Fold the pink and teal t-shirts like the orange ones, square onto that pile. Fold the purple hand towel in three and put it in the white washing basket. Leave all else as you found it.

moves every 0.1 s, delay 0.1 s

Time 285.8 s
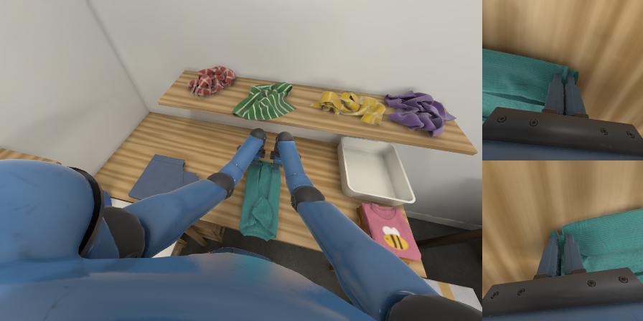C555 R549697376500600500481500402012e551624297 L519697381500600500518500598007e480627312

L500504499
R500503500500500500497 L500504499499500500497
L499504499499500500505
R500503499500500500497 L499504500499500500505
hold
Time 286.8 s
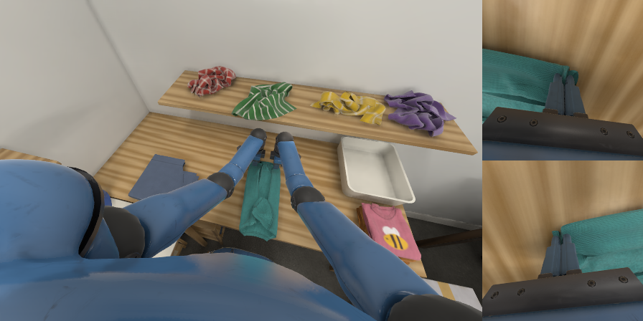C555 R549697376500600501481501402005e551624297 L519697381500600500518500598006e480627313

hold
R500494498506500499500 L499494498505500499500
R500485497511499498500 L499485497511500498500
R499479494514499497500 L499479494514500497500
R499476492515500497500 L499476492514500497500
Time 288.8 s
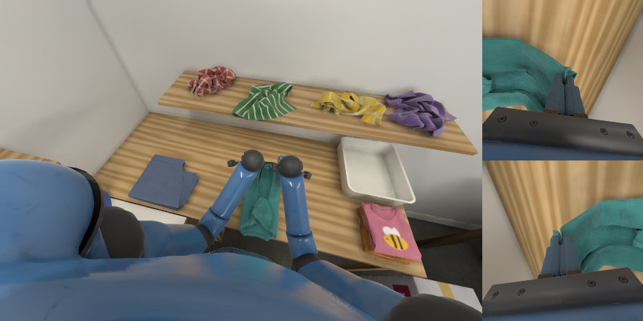C555 R544662350509586550484551415005e550650252 L514662355510586550516450585005e464650274

R495490475503501499500 L495490475503500499500
R495491474503500500500 L495491473503500500500
R495492474503500500500 L495492473503500500500
R497495483 L497495483
R499499494
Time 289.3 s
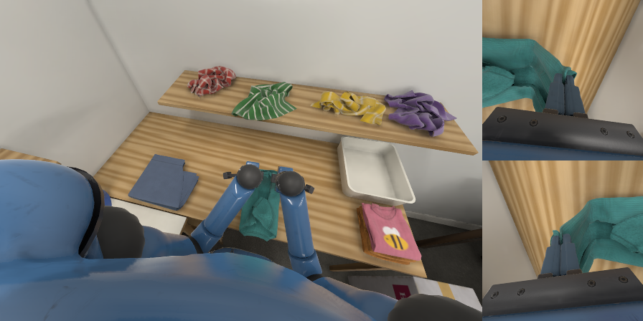C555 R541657336510583555484556419005e551653240 L511657342511583555516444582005e457652265

R500501500
L500501501
hold
hold
hold
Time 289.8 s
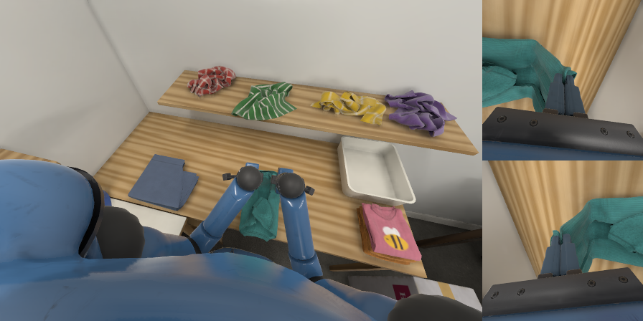C555 R541657335510583555484556418005e551653239 L511657341511583554516445582005e457653264

hold
L500500500
hold
hold
hold
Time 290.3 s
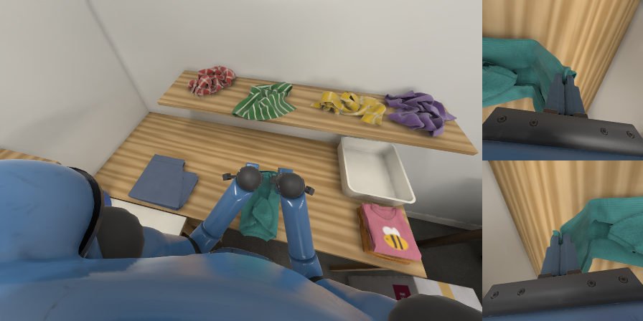C555 R541657335510583555484556418005e551653239 L511657341511583554516445582005e457653264

hold
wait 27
R498502489499500500500 L498502488499500500500
R496504477 L496504477
R495505473498500500500 L496506473498500500500
R495507474 L496507474498500501500
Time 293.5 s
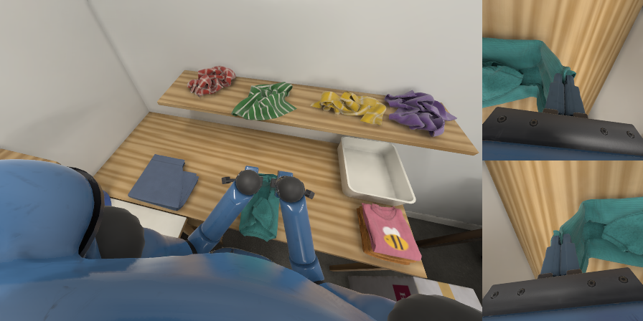C555 R540658329510584554484555418005e553653232 L510658334511584553516446583005e452653259

R496509476498500500500 L496508476498500501500
R497510478497499500500 L496510478498500500500
R497510479497500500500 L496511479497500500500
R496510479498500501500 L497511479
R496511480498500501500 L497511480498500501500
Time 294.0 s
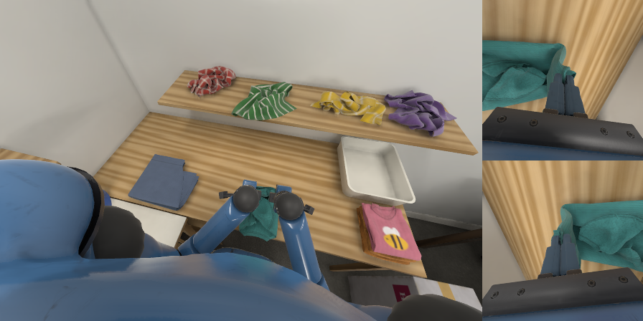C555 R538663317510586550484551416005e556653223 L508663323510586550516449585005e446653254

R496512482497500500500 L497512481498500501500
R497513484497500500500 L497513483497500500500
R498515485496500501500 L497515485496500500500
R498517485496500501500 L497517486495500501500
R497519486496500501500 L498518486496500501500
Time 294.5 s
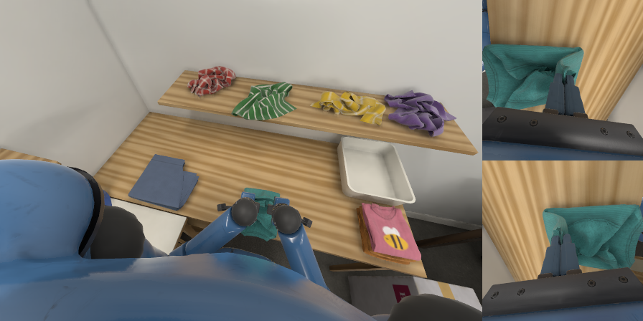C555 R536670308509589546484546413005e560652215 L506670313509588546516453587005e438652251

R497519487496500501500 L498519487496500501500
R498519487496500501500 L498519487496500501500
R498519487496500501500 L497518487496500500500
R498518487496500501500 L497518487496500500500
R498516487497500500500 L497517487496500500500
